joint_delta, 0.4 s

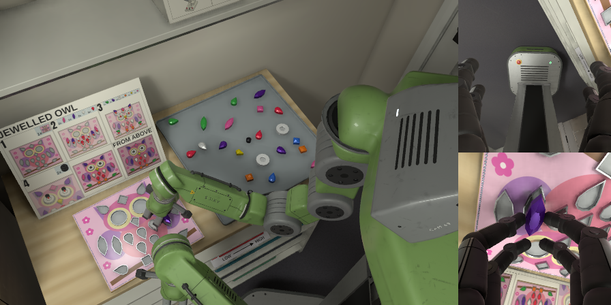R joints 3 -5 21 95 131 126 65, 494 -239 47, 18 -8 -98, 41 91 0, 18, tips 18 -17 147, 18 18 147, -18 13 145, -18 -13 145. L joints -32 -33 86 58 124 142 -114, 389 6 136, 0 0 -100, 0 -100 0, 126, tips 18 74 147, 18 -74 147, -18 -74 147, -18 74 147. Torso joints 745. Base. Camera 291 284 1224, 2 -54 -84, -99 -11 5

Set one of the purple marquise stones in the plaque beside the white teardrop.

R501503494498501494521485t500504499i500495499m500500500r500500500 B500500500
